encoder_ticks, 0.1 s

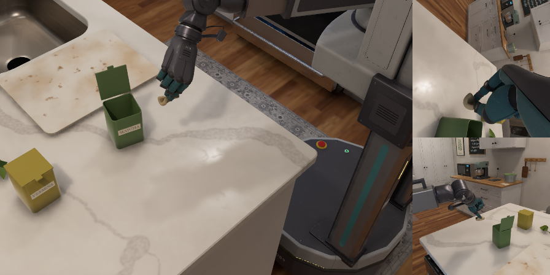R joints -69 97 94 32 -62 -87, 215 673 171, 28 39 -88, -77 64 3, 0, tips 15 42 121, 23 54 121, 7 33 70, -8 29 64, -17 31 56. Torso joints 693. Camera -459 1223 991, 47 -47 -75, -70 -72 2
1263,3155,94,2415,1345,1057,0,15,42,121,23,54,121,7,33,70,-8,29,64,-17,31,56,693

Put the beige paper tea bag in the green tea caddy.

1269,3153,132,2355,1386,1153,0,17,60,114,20,39,115,7,32,70,-8,29,63,-16,31,57,693
